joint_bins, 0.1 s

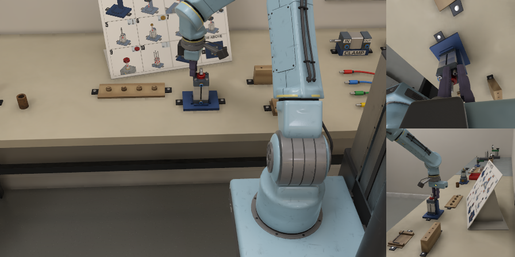R joints 93 39 38 104 -46 56 -40, 260 -463 109, 0 0 -100, -26 -97 0, 12. Torso joints 535. Camera 323 706 901, -4 -75 -66, -100 5 1

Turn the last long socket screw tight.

128 128 128 128 128 128 125 0 128
